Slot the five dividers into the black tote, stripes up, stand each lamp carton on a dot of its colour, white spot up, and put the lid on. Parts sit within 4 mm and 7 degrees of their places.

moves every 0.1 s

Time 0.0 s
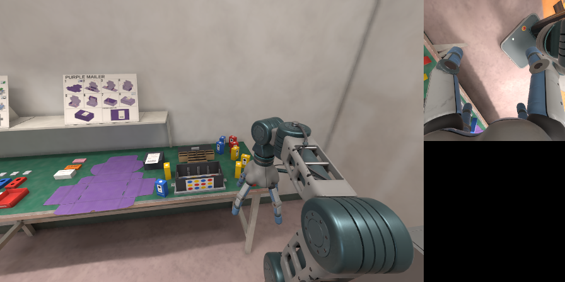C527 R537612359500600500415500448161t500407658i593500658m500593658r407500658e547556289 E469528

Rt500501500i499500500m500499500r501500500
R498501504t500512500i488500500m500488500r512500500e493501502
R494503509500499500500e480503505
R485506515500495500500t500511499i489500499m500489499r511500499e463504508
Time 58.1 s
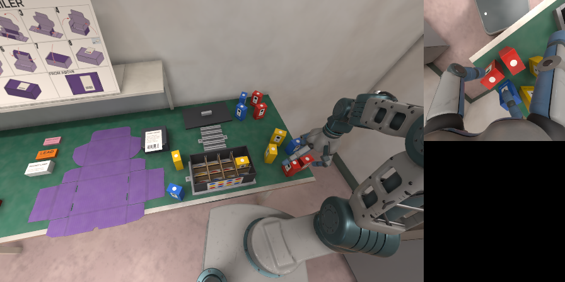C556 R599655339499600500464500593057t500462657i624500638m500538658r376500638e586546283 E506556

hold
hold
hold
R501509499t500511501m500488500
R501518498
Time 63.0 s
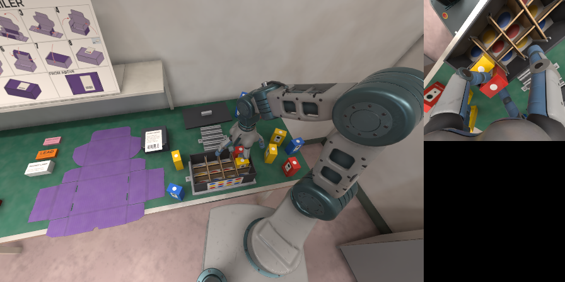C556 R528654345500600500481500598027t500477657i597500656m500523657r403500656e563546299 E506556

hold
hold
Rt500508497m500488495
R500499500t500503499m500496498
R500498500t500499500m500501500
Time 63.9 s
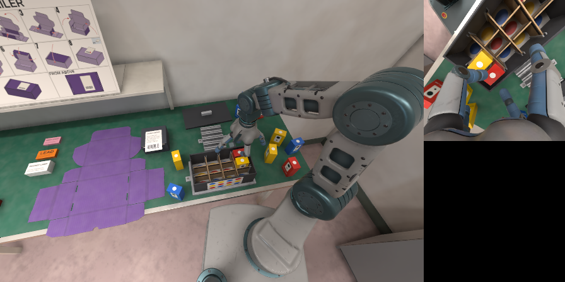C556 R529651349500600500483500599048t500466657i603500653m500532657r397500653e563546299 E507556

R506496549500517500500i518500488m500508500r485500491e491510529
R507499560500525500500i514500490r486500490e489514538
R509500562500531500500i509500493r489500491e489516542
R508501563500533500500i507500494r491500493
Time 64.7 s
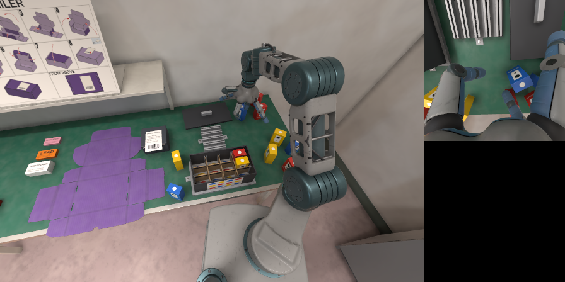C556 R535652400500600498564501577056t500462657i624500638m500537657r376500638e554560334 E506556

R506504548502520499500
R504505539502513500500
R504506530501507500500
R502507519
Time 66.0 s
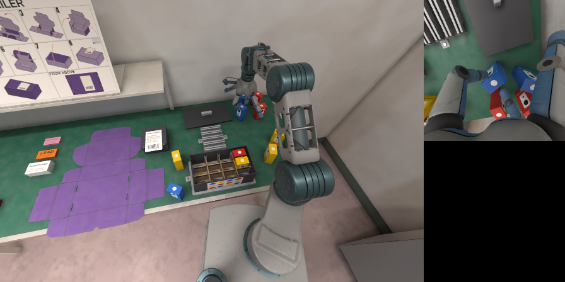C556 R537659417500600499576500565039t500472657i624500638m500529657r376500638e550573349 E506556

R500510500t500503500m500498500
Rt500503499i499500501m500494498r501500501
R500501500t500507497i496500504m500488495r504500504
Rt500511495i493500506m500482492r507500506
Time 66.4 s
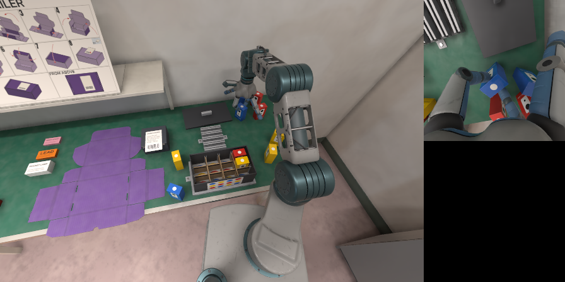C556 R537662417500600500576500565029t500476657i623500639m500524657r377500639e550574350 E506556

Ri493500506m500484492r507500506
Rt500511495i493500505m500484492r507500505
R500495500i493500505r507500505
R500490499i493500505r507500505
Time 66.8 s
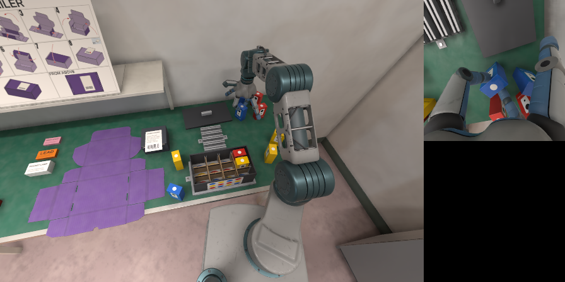C556 R537661417500600499576500565028t500477656i614500646m500523656r386500646e550574350 E506556

R500480498501499500500i493500505r507500505
R499472494500497500500i493500505r507500505e504491490
R499465484500494500500i493500504r507500504
R499462474500490500500r504500502
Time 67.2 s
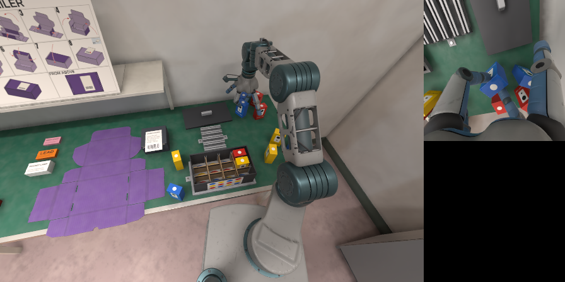C556 R537650414500600500573500569028t500477656i606500652m500523656r394500652e552569345 E507556

R498463460500484500500
R496468449499479500500i496500502r503500501
R496475442499477500500i496500502r504500502
R496481440499477500500i496500502r505500502
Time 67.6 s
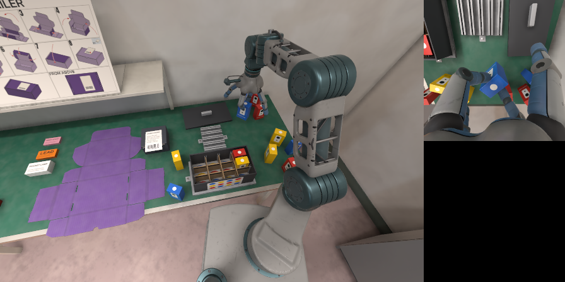C556 R536637394500600501551499586028t500477656i601500654m500523656r398500654e556555326 E506556

R496487438499477500500
R496490437498477500500i497500501r503500501
R496492437498477500500
R496494437498477500500
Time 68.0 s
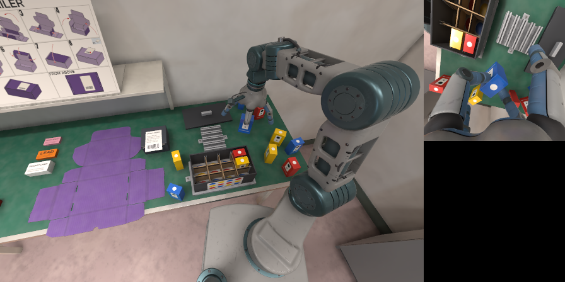C556 R534632368500600501520499598028t500477656i597500656m500523656r403500656e563547304 E506556

R496497436499477500500
R496498437499479500500
R496499441498483500500
R496501448498486500500
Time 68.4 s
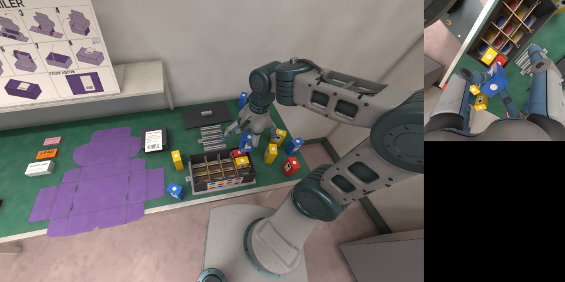C556 R533631342500600501490499599028t500477656i597500656m500523656r403500656e573544286 E506556

R497503457498491500500
R498503466499495500500
R498504477
R499504487
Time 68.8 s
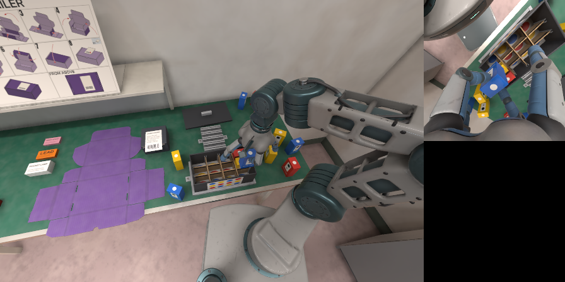C556 R532632327500600501481499598028t500477656i597500656m500523656r403500656e581545278 E506556

R499503495
R500501498
R500500499499500500500
hold
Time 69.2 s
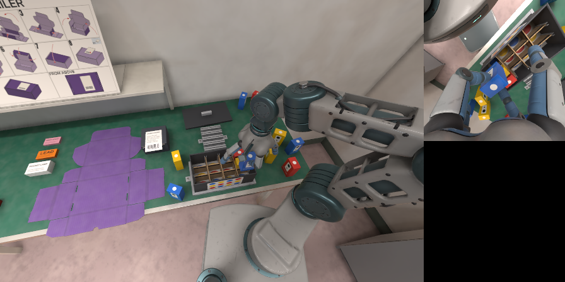C556 R532633326500600500481500598028t500477656i597500656m500523656r403500656e582545278 E506556

hold
R503503498
R506508496
R505518497
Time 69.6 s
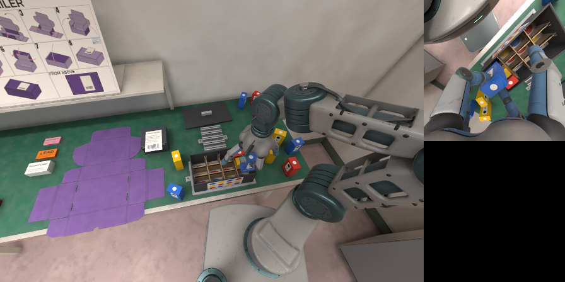C556 R533635325500600500481500598028t500477656i597500656m500523656r403500656e582546277 E507556

R502527499
R500528500
R499525500e487497508
R497524502e484498510
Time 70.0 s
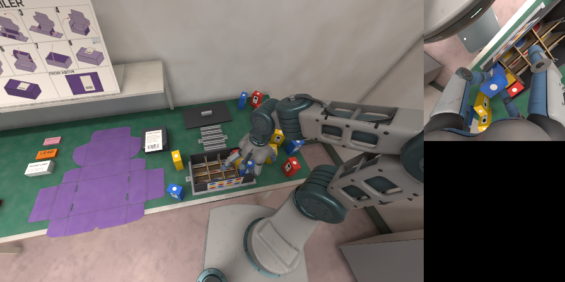C556 R534646325500600500481500598028t500477656i597500656m500523656r403500656e578544281 E507556

R495525502
R495519503
R498512502
R501505499
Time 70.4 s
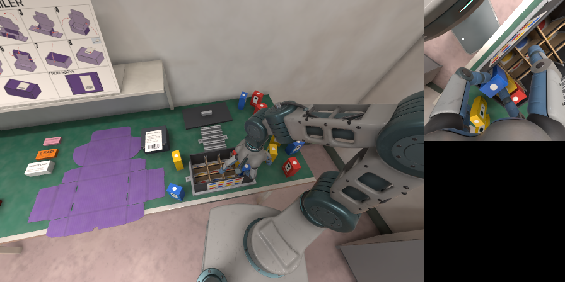C556 R532654326500600500481500598028t500477656i597500656m500523656r403500656e572545286 E507556

hold
hold
hold
R500499500t500508497m500488495
Rt500503499m500496498
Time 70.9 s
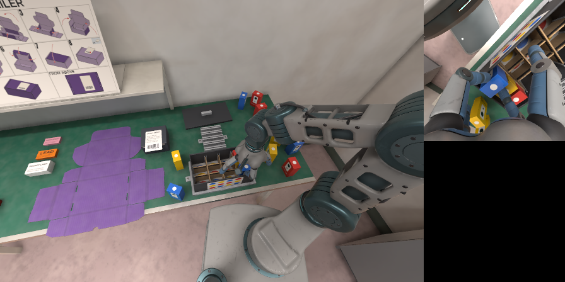C556 R532655325500600500481500598028t500477656i597500656m500523657r403500656e572545286 E506556

R500498501t500499500m500501500
R500497501t500497500m500503500
R501492503t500495500m500504500
R503487509500499500500t500482500i513500493m500518500r488500494
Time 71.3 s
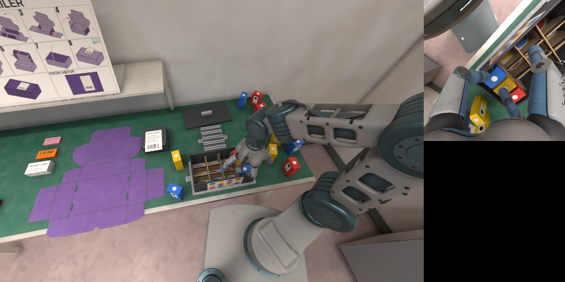C556 R532652327500600500480500598037t500472657i597500656m500528657r402500655e573545285 E506556

R507487527501498499500t500479501i515500492m500521501r482500490
R511491544501496499500i519500488m500517500r485500491
R514495555501494499500i516500489r486500490
R516498558502492499500i512500491r489500491
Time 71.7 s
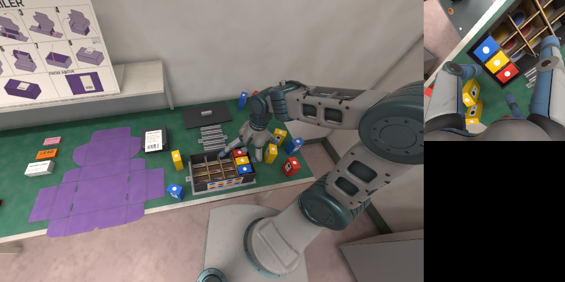C556 R537649346501600501474499596075t500453658i619500643m500547657r383500644e570545291 E507556

R516499559502490498500i507500494r491500493
R515500560503489498500
R516501560503489498500
R516501559504489498500i501500499e494516536
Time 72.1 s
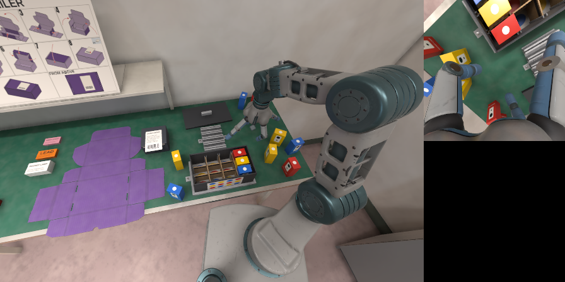C556 R544649371502600504458498591076t500452658i623500639m500548657r376500638e565549307 E506556

R515501560504489499500
R516501559504489499500
R515501560504489499500
R515502560504489498500
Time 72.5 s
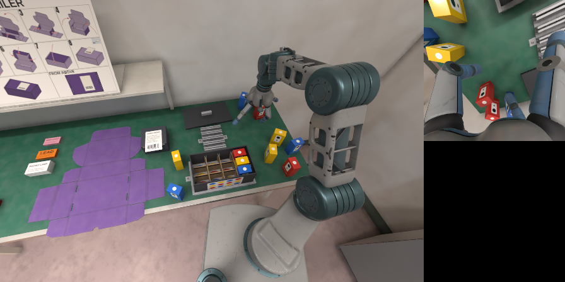C556 R551649396502600508444495583076t500452658i624500638m500548657r376500638e564557323 E506556

R515502560504489499500
R515503560504490499500
R515503559503491499500
R514504557503491499500
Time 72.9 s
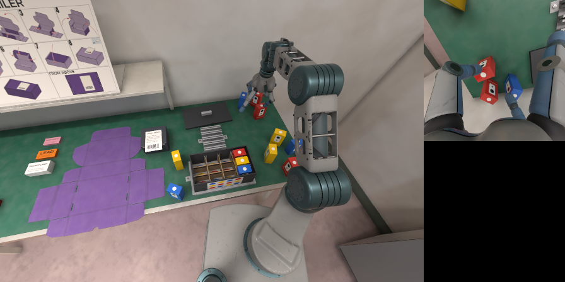C556 R557650421502599511433493573076t500452658i624500638m500548657r376500638e562568341 E506556

R513505551503493499500
R511505545503496500500
R508505536
R506507528502499499500
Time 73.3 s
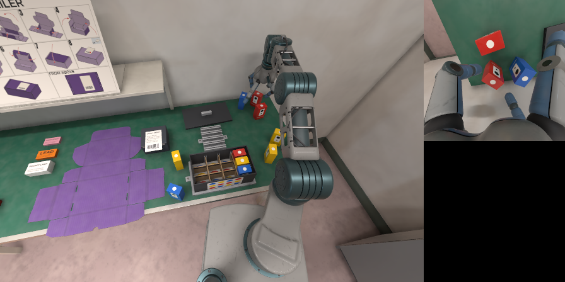C556 R562652438501599513429492569076t500452658i624500638m500548657r376500638e560584356 E506556

R503507517
R501507508
R500504503
hold
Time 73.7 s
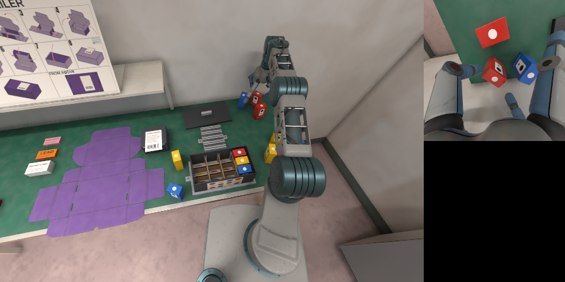C556 R563655442502599514428491569076t500452658i624500638m500548657r376500638e558590360 E506556

R499500501500500500500
hold
hold
R500513501500499500500t500506500m500495500
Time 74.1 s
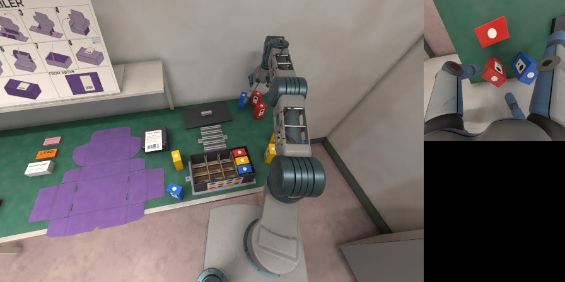C556 R563655442502599514428491569076t500453658i624500638m500548657r376500638e558591361 E506556

R500525501500498500500t500512500m500489500
R500525501t500512500m500489500
R500514500t500512500m500489500
R500505500t500505500m500490500
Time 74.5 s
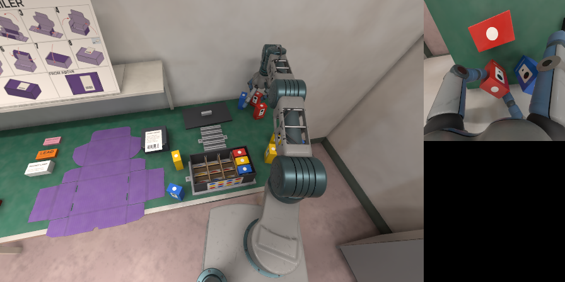C556 R563663442502599514427492568050t500467658i624500638m500536657r376500638e559593361 E506556

Rt500502499m500497499
Rt500506497i497500502m500490496r503500502
Rt500511495i494500505m500484493r506500506
R500500500t500511496i493500506m500484494r507500506
R500495500t500512496i493500505m500483494r507500505
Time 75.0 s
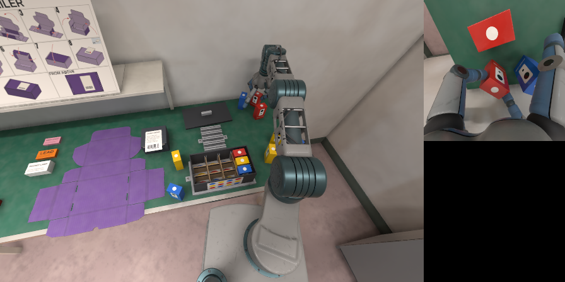C556 R563664442502599514427492568048t500468657i619500643m500534657r381500643e558593361 E506556

R500489500i493500505r507500505
R500479499i493500505r507500505e501496498
R499469498500499500500i493500505r507500505
R498458496500498500500i493500505m500482493r507500505
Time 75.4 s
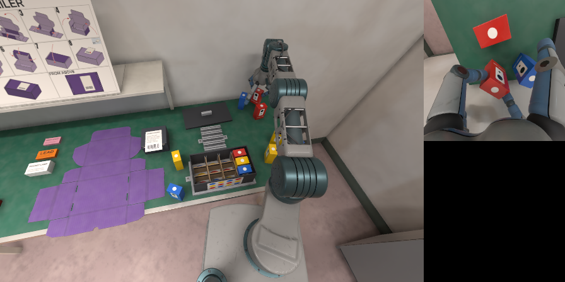C556 R562656442501599514427491567048t500468657i610500649m500534657r390500649e558591360 E507556

R494450491500496500500i493500504r507500504
R488448479500493500500i493500504r506500503
R483452467500490500500
R478464456500488500500i494500503r505500502
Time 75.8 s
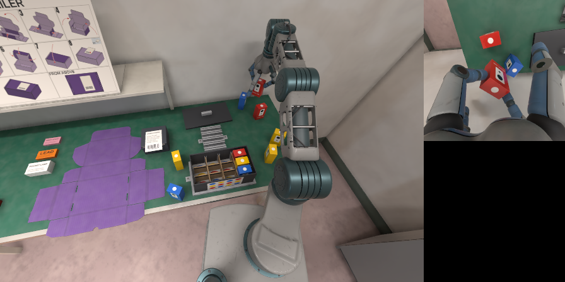C556 R558635434500599515421491560048t500468657i602500654m500534657r397500653e559576352 E507556

R472478448499487500500r505500503e507458451
R469490443499486501500
R469497442499486501500
R468500442498486501500
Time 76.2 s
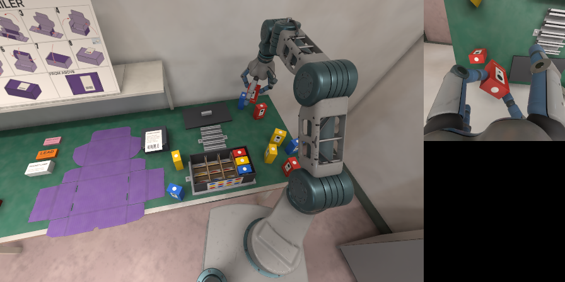C556 R546629411497599515410491543048t500468657i599500655m500534657r402500656e561560331 E506556

R467501442498486500500
R468501442499486500500i499500500r499500499
R469501442499486500500
R468501442498486501500
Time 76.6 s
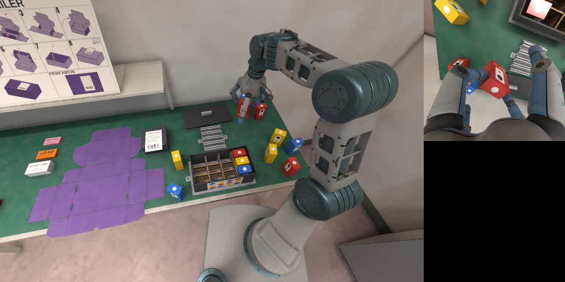C556 R532629387495599515403492525048t500468657i598500656m500534657r402500656e562551312 E506556

R468502442498485501500r501500500
R468502442499485500500
R468502442499486500500
R467503443499487500500
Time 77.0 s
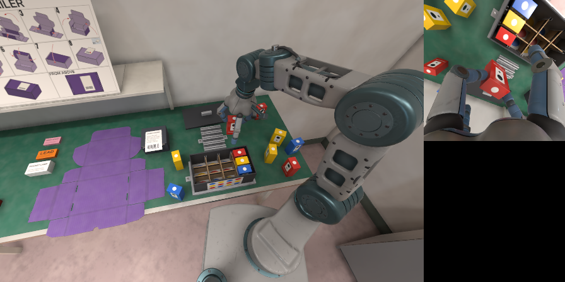C556 R519630362492599513400491504048t500468657i597500656m500534657r403500656e565546298 E506556

R468504443499488500500
R470505446499491500500
R473506451498494500500
R477507460498496500500
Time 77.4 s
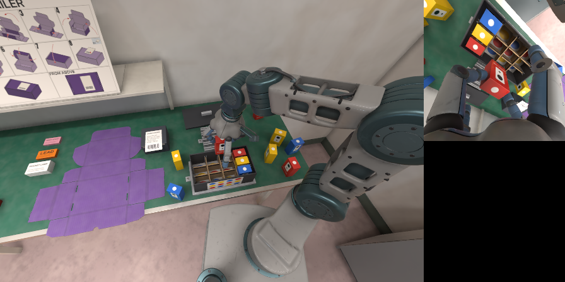C556 R508631342491599512401492492048t500468657i597500656m500534657r403500656e567545291 E506556

R482508469e498501496
R489508479
R494506488499499501500
R496504496
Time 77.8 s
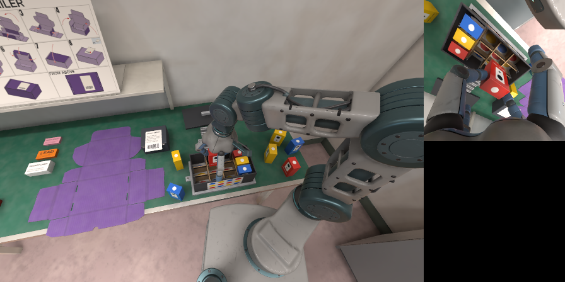C556 R501635330490599511401491489048t500468657i597500656m500534657r403500656e566545290 E506556

R499502499
hold
hold
R502504505494499501500
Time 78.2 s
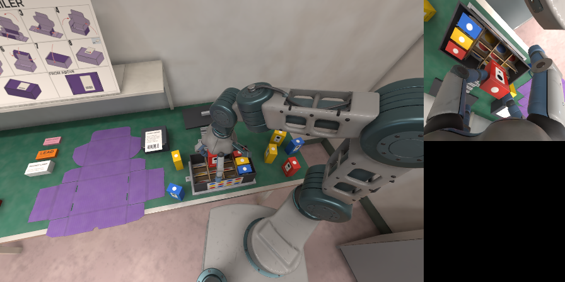C556 R501635330490599510401491488048t500468657i597500656m500534657r403500656e566545290 E506556

R504509509489498503500
R505517510487498505500
R504523508488499505500
R502523504492500503500
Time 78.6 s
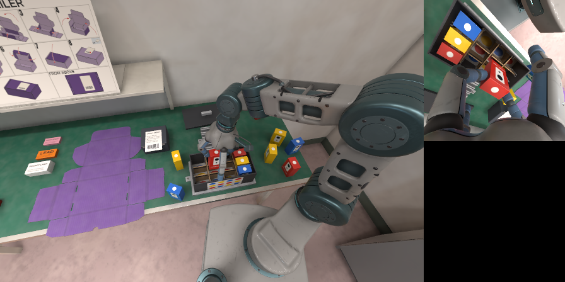C556 R503642333485599493402484488048t500468657i597500655m500534657r403500656e562546296 E506556

R500518502
R502510502
R503505503
R501506500504500499500
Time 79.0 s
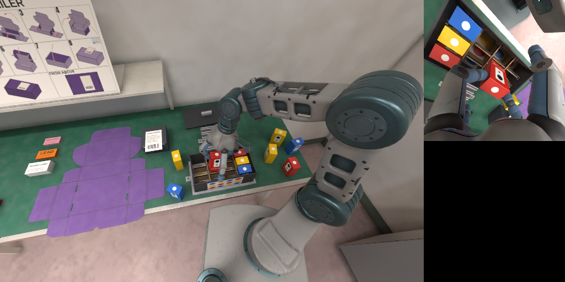C556 R503647334484598490402483489048t500468657i597500655m500534657r403500656e560547299 E506556

R498510494508500497500
R495515489511500496500
R496519489512500496500
R497523493509500497500
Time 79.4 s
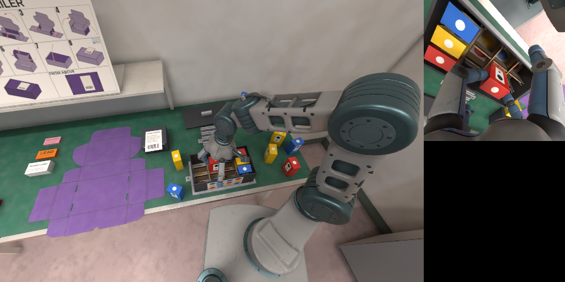C556 R502654331488599504401489487048t500468657i597500655m500534657r403500656e559547296 E506556

R499524495506500498500
R499520498
R500512499
R500505500
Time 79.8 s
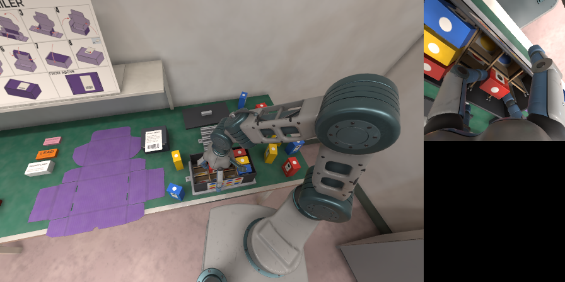C556 R502662330490599509401491486048t500468657i597500655m500534657r403500656e554548297 E506556

Rt500510497m500481493
hold
hold
Rt500506498m500491497
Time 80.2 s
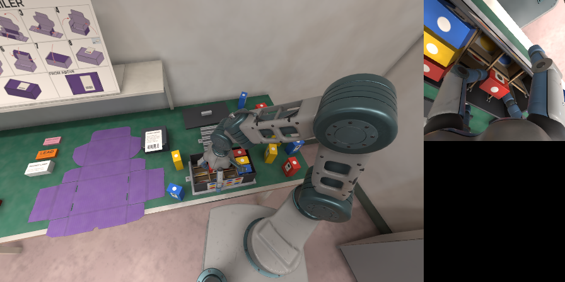C556 R502662330490599509401491486048t500467657i597500655m500534657r403500656e553548297 E506556

Rt500501500m500501500
R500498500t500498500m500503500
R500497500t500496500m500504500
R500490500
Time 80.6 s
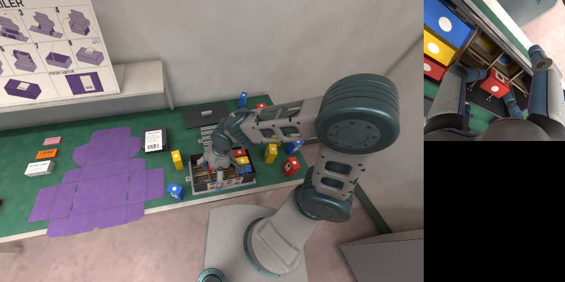C556 R502661330490599509401491486055t500464657i597500655m500538657r403500656e554548297 E506556

R501482499t500497500i502500499r498500499
R501467500t500497500i513500493r487500493
R500453500i515500492r482500489
R503445500i518500488m500501500
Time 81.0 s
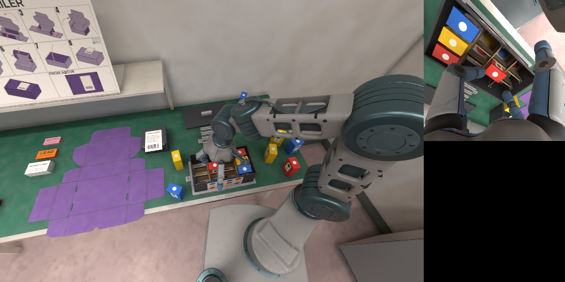C556 R502645330490599510401491486059t500461657i610500649m500539657r390500648e561546293 E506556

R511445501i515500489r488500492
R529458502499500498500r492500494
R547474503498499498500i506500495r492500494
R557489503498498498500i504500497
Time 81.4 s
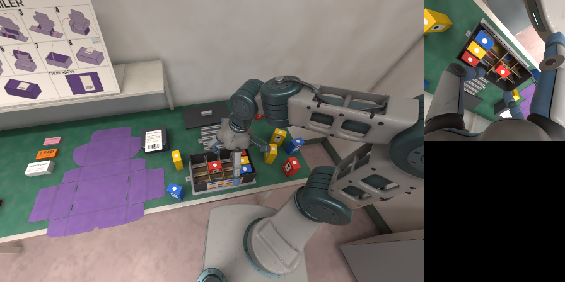C556 R516630331491599508401492485060t500461657i622500640m500540657r378500640e575544284 E507556

R561497503498498497500r497500497
R561502503498498497500
R560504504498498497500
R561506504498498497500r499500499
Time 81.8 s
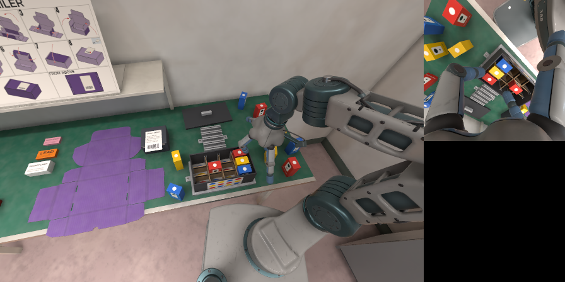C556 R542631332494600505402495482060t500461657i624500638m500540657r377500639e583545272 E506556

R560507504498498497500
R560511504498498497500
R559515503498498496500
R555520503498499496500
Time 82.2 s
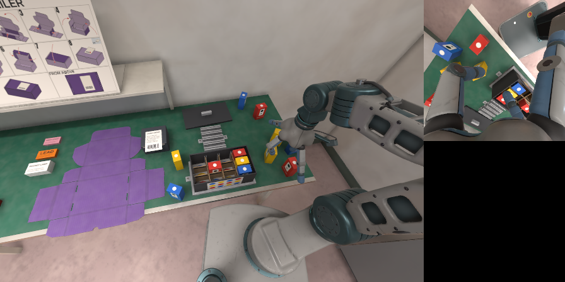C556 R567636333497600502402497479060t500461657i624500638m500540657r376500638e583545266 E506556

R550524503499499497500
R541529503499499497500
R530531502
R518530501500500498500
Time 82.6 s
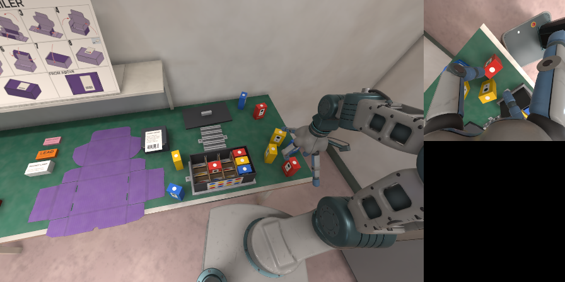C556 R583648334499600500403499478060t500461657i624500638m500540657r376500638e582544272 E506556

R509526501
R504518500
R501511501
R500505500
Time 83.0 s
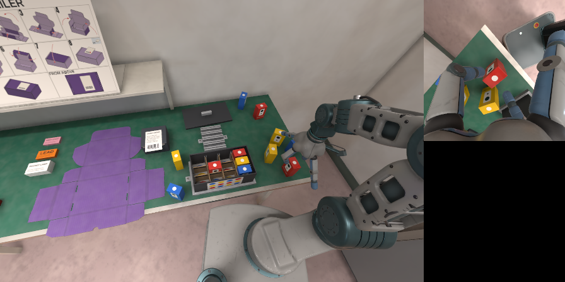C556 R584655334500600500403500477060t500461657i624500638m500540657r376500638e583545278 E506556

R500502500
hold
hold
R501509500t500511500m500489500e503503505
R502518499500501500500e504505511
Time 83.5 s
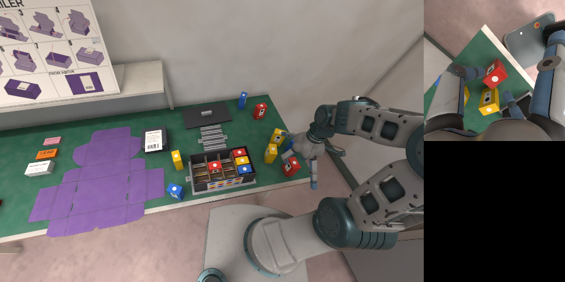C556 R585657334500600500403500477056t500463657i624500638m500538657r376500638e583545279 E506556

R502517499t500512500m500489500
R500509500t500512500m500488500
R500503500t500505500m500494500
R500501499t500504499i499500501m500494498r501500501
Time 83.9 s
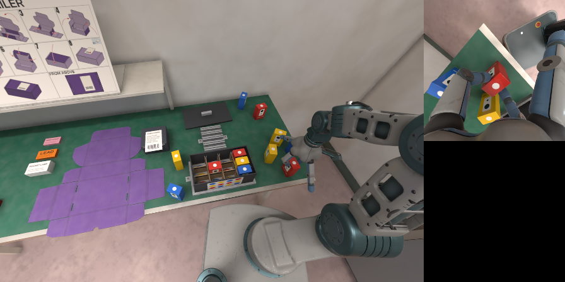C556 R585662334500600500402500478030t500477658i624500638m500525658r376500638e584547282 E507556

Rt500507496i496500503m500488494r504500503
Rt500512494i493500506m500482491r507500506
R500499500i493500506m500483492r507500506
R500496500i493500505m500483492r507500505
